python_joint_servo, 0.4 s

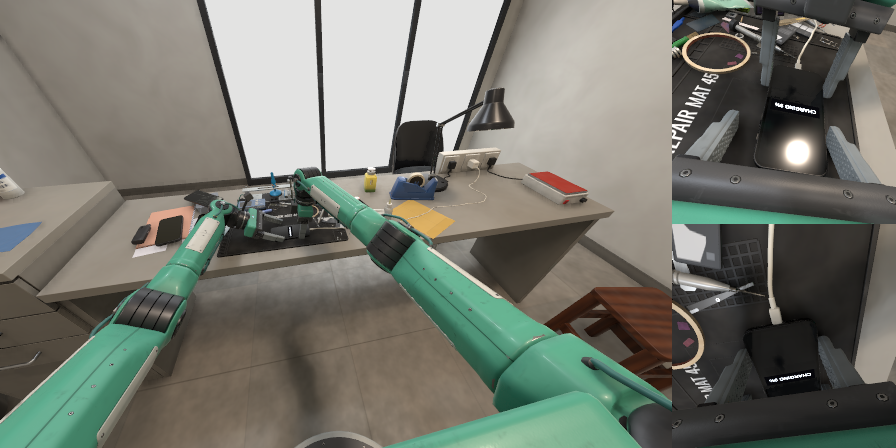R joints 72 -3 -51 32 -123 88 116, 795 -16 19, 0 20 -98, -100 -2 -1, 70. L joints 61 8 -31 33 -91 80 -84, 804 62 18, 3 -86 -51, -100 -4 0, 93. Torso joints 514. Camera 141 -16 566, 76 -16 -63, -20 -98 0
right.servo_j([1.261, -0.050, -0.887, 0.562, -2.143, 1.538, 2.023])
right.gripper.move(0.070)
left.servo_j([1.065, 0.134, -0.535, 0.584, -1.584, 1.390, -1.467])
left.gripper.move(0.093)
torso.move(0.514)

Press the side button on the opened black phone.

right.servo_j([1.260, -0.050, -0.887, 0.565, -2.142, 1.542, 2.016])
right.gripper.move(0.055)
left.servo_j([1.036, 0.152, -0.537, 0.655, -1.587, 1.382, -1.432])
left.gripper.move(0.092)
